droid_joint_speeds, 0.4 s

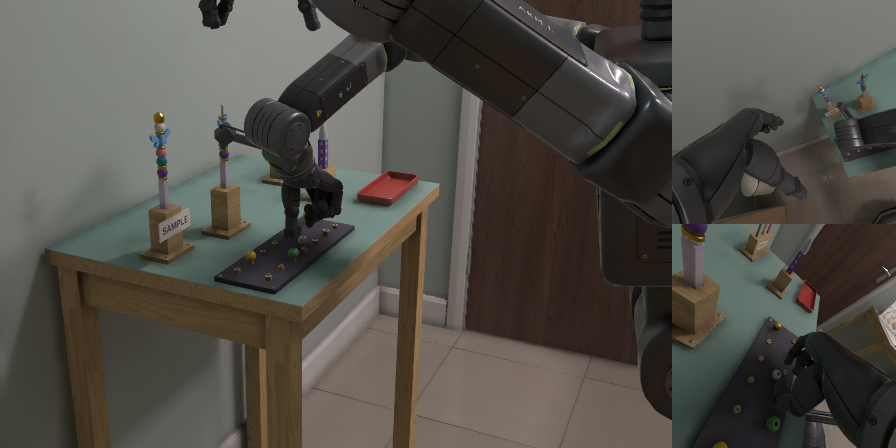R joints 108 13 -121 80 -84 100 -16, 517 -155 20, 0 0 -100, -21 -98 0, 14, tips 17 26 107, 18 67 108, 6 44 74, -10 40 66, -21 39 59. L joints 131 24 -82 90 87 -96 66, 502 55 377, 0 0 -100, -100 0 0, 96, tips 15 12 123, 21 -106 124, 4 -106 125, -13 -107 122, -28 -104 102. Torso joints 205. Camera 155 1012 507, 24 -90 -36, -96 -26 1

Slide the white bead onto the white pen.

[-0.02, 0.00, -0.01, 0.00, -0.01, -0.01, 0.00, 0.85, 0.000, 0.000, 0.000, 0.000, 0.000, 0.000, 0.000, 0.000, 0.000, 0.000, 0.000, 0.000, 0.000, 0.000, 0.000, 0.00, 0.00, 0.00, 0.00, 0.00, 0.00, 0.00, 0.00, 0.000, 0.000, 0.000, 0.000, 0.000, 0.000, 0.000, 0.000, 0.000, 0.000, 0.000, 0.000, 0.000, 0.000, 0.000, 0.000]
